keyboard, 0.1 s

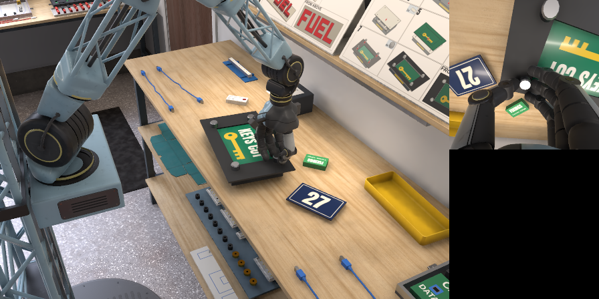R 140 791 1103, 0 100 0, -48 0 87, 21, tips 0 -21 176, 30 15 177, 0 23 179, -30 12 176. Camera 869, -1 57 82, 100 2 0

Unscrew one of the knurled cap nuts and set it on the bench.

> d1 q11 x15
